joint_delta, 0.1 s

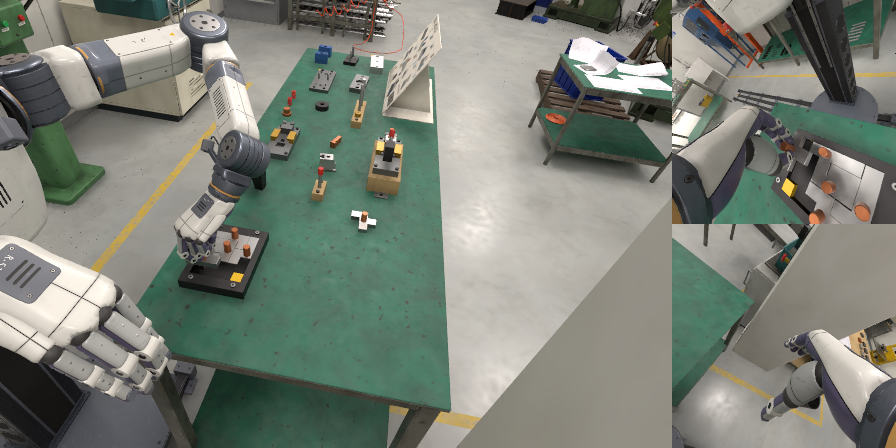R joints 106 51 -73 131 -99 99 -102, 432 -157 315, 0 0 -100, 100 0 0, 96, tips 15 -12 123, 21 106 124, 4 106 125, -13 107 122, -28 104 102. L joints 98 59 -112 119 124 -64 -81, 357 174 86, 0 0 -100, 61 80 0, 6, tips 15 -36 123, 24 -57 125, 6 -57 124, -10 -40 63, -20 -36 59. Torso joints 669. Camera 659 -319 677, -6 73 -68, 98 17 9

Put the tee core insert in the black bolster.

R500501500500500500500500 L498496500494503497500494t502483494i498510496m500507497r500500500l501500500
